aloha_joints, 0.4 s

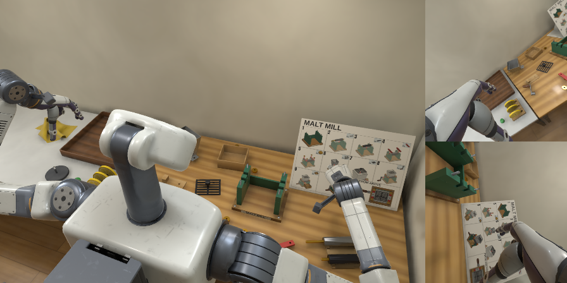R joints 16 60 -15 110 41 -48 -19, 598 -390 928, 51 -37 -78, 74 65 18, 96, tips 15 -12 123, 23 106 124, 6 106 125, -10 40 66, -22 39 60. L joints -55 74 109 124 100 -104 19, 298 458 1182, 0 0 -100, -100 0 0, 96, tips 15 12 123, 23 -106 124, 6 -106 125, -10 -40 66, -21 -39 60. Torso joints 669. Base. Camera -289 -301 1780, 71 31 -63, 38 -92 -3
[-0.955, 1.294, 1.906, 2.162, 1.753, -1.819, 0.338, 1.00, 0.015, 0.012, 0.123, 0.023, -0.106, 0.124, 0.006, -0.106, 0.125, -0.010, -0.040, 0.066, -0.021, -0.039, 0.060, 0.288, 1.043, -0.258, 1.929, 0.722, -0.839, -0.328, 1.00, 0.015, -0.012, 0.123, 0.023, 0.106, 0.124, 0.006, 0.106, 0.125, -0.010, 0.040, 0.066, -0.022, 0.039, 0.060, 0.669, 0.000, 0.000, 0.000]

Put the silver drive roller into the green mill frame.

[-0.956, 1.291, 1.903, 2.165, 1.752, -1.815, 0.337, 1.00, 0.015, 0.012, 0.123, 0.023, -0.106, 0.124, 0.005, -0.106, 0.125, -0.010, -0.040, 0.066, -0.021, -0.039, 0.060, 0.154, 1.083, -0.068, 1.864, 1.050, -1.042, -0.242, 1.00, 0.015, -0.012, 0.123, 0.023, 0.106, 0.124, 0.005, 0.106, 0.125, -0.010, 0.040, 0.066, -0.021, 0.039, 0.060, 0.671, 0.000, 0.000, 0.000]
